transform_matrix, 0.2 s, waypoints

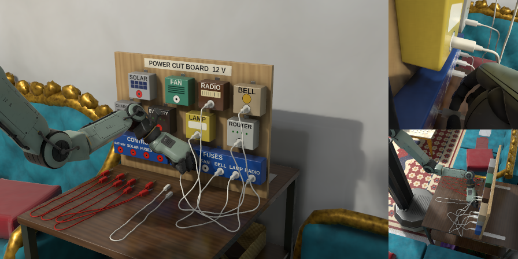R 771 -153 75, 43 -6 -90, -7 -100 4, 0, tips 21 43 128, 27 68 131, 8 54 75, -14 52 67. Base. Camera -471 -949 694, 81 50 -31, 52 -85 -1
matrix: 0.902 -0.066 0.427 0.771 -0.044 -0.997 -0.061 -0.153 0.429 0.036 -0.902 0.075; gripper: 0.000; thumb: 0.021 0.043 0.128; index: 0.027 0.068 0.131; middle: 0.008 0.054 0.075; ring: -0.014 0.052 0.067
base: 0.000 0.000 0.000

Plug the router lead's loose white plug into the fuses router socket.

matrix: 0.901 -0.064 0.429 0.774 -0.042 -0.997 -0.060 -0.152 0.432 0.036 -0.901 0.076; thumb: 0.026 0.062 0.118; index: 0.029 0.048 0.117
